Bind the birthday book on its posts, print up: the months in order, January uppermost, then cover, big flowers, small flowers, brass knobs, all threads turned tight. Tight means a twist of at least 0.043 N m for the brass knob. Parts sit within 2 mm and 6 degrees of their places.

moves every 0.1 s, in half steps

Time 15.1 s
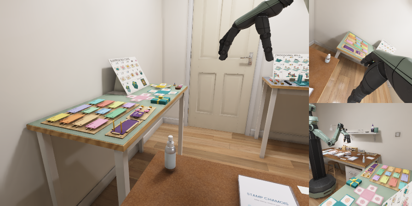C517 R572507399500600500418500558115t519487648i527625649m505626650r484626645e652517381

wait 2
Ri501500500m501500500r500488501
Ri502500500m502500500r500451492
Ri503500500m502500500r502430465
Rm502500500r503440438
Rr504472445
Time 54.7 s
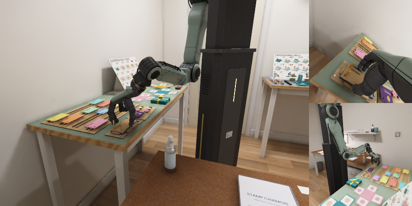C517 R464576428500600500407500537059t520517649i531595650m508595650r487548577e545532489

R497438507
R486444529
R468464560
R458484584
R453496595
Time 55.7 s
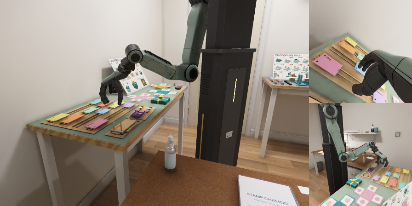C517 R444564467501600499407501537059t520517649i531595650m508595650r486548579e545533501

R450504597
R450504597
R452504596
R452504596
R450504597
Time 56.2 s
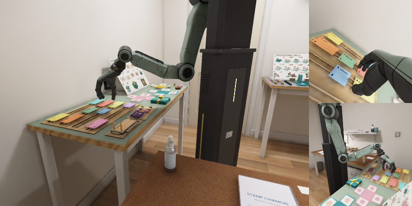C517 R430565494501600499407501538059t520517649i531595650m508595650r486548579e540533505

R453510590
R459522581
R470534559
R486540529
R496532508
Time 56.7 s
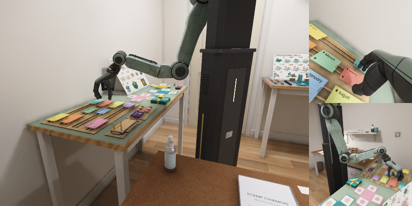C517 R421572513501600499407501538059t520517649i531595650m508595650r486548579e534531509

R499516498
R501504497500500500500
hold
hold
R499512498
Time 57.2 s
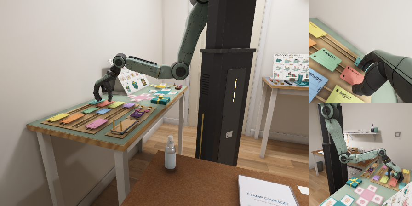C517 R421574513501600499407501538059t520517649i531595650m508595650r486548579e535532509

R499526498
R499530498
R500524500
hold
R503504501
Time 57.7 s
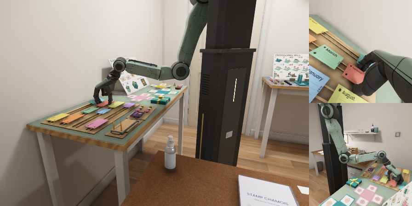C517 R420579513501600499407501538059t520517649i531595650m508595650r486548579e535532509

hold
R500504500
Rt500502500i500498500m500498500
Rt500505500i500495500m500495500
Rt500505500i500495500
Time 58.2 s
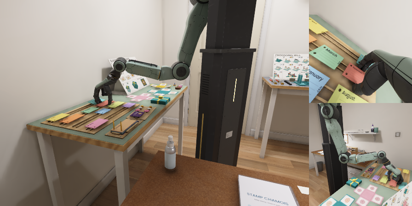C517 R420579513500600499407500538056t520518649i531594650m508593650r486548579e535532509

Rt500505500i500495500m500495500
Rt500499500i500494500m500501500
Rt500503499i500498499m500499499
Rt500507499i499497499m500497499r500500498
Rt501512498i499496499m500495499r500500496
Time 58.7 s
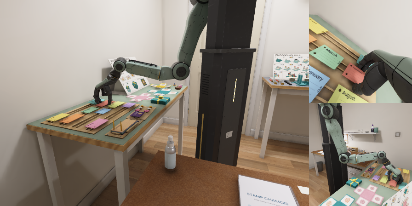C517 R420580513500600499407500538053t519520649i531592650m508592649r486548578e535532509

R503500501i499495500
R503484501i500494500m500495499r500500496
R502464499m500494499r500500497
R505446487r500500497
R516442470r500501497
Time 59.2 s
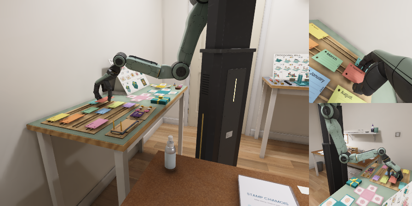C517 R422571511500600499407501538051t520520648i531591650m508591650r487549573e535532509

R528456445
R537476424i499495499m500495499r500501497
R542488413
R545494409r500501497
R546498408
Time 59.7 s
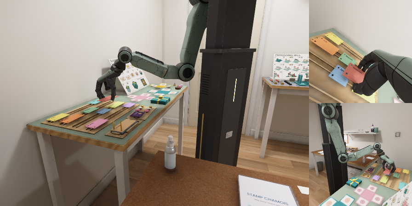C517 R433566489500600500407500538051t520520648i531591650m508591650r486550568e541533505

R545496409
R545496409r500501499
R546496408499498498500
R546496408
R546496411
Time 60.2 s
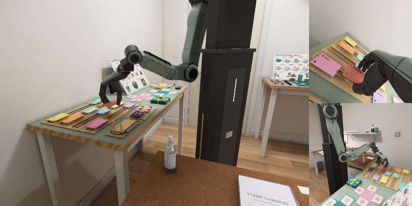C517 R446564463500600500407500537051t520520648i531591650m508591650r486551567e545533500

R546496411
R545498409
R543496407
R545494409
R542496413
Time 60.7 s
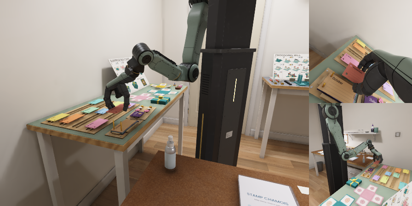C517 R457563441500600500407500537051t520520648i531591650m508591650r486551567e544532492

R539500422
R527512448
R512522475
R504518492
hold
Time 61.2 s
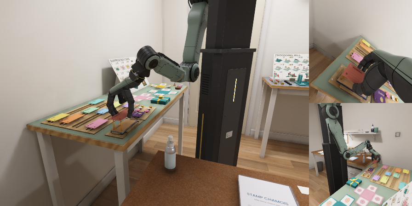C517 R464566428501600500407501537051t520520648i531591650m508591650r486551567e544531487

hold
hold
R502502499498498501500
R504506499498496501500
R503510501
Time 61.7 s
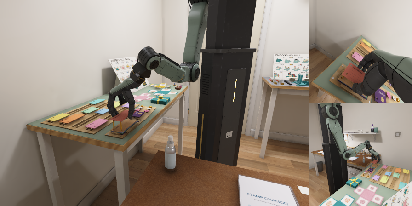C517 R464567428500600499407501536051t520520648i531591650m508591650r486551567e544531488

R500510500
R500512500
R500514500
R500510500
hold
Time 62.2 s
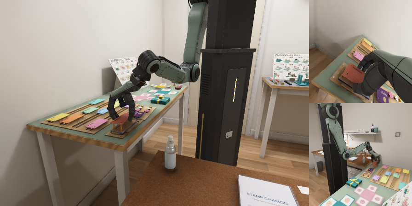C517 R464570428500600499407501536051t520520648i531591650m508591650r486551567e545531489

hold
R500512500
R500526500
R501534502
R501532502
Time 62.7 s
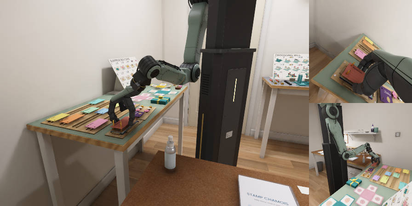C517 R464576428500600499407501536051t520520648i531591650m508591650r486551567e546532490

R500518500
hold
hold
hold
Rt500505500i500497500m500497500
Rt500501500i500499500m500499500
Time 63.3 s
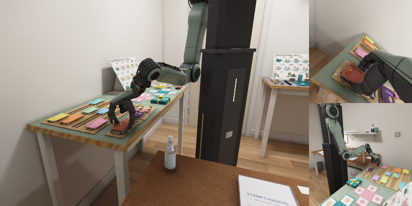C517 R464578428500600499407501536052t520520648i531591650m508591650r486551567e546532490

Rt500499500i500501500m500501500
hold
Rt500499500i500501500m500501500
Ri500502500m500502500
Rt500498500i500502500
Ri500502500m500502500r500500501
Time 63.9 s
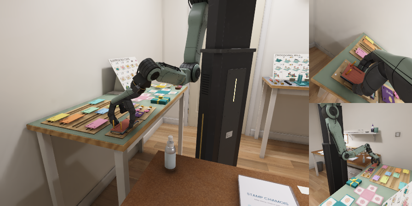C517 R464578428500600499407501536057t520518649i531594650m508594650r486551567e546532490

R500490500t500499500r500498506
R500470500
R499450503r500499506
R498438508r500499507
R491444530
